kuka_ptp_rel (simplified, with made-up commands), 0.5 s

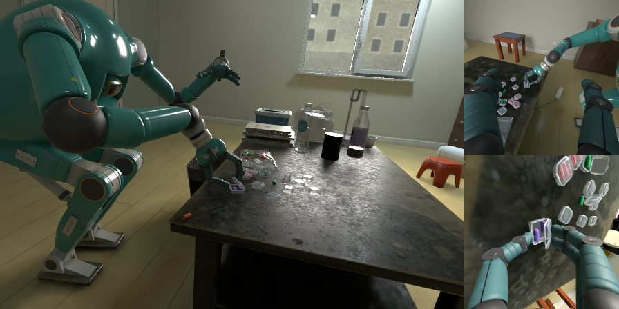R joints 71 62 -48 121 -155 70 -120, 580 -154 36, 59 15 -80, 77 20 61, 26, tips 0 -21 145, 12 22 146, -12 22 146. L joints 59 51 16 114 -64 81 -129, 502 149 326, 4 -97 -24, -100 -5 4, 126, tips 0 75 145, 12 -74 147, -12 -74 147. Torso joints 136. Camera 577 -879 337, 0 96 -29, 100 2 7

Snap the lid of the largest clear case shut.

R: PTP_REL {A1 11.71, A2 -2.55, A3 -0.31, A4 -9.32, A5 24.85, A6 12.53, A7 -8.80}
R: GRIP(21.5)
R: SET_thumb({thumb_x 0.0, thumb_y -0.7, thumb_z 0.5})
R: SET_index({index_x 0.0, index_y -2.2, index_z 0.7})
R: SET_middle({middle_x 0.0, middle_y -2.2, middle_z 0.7})
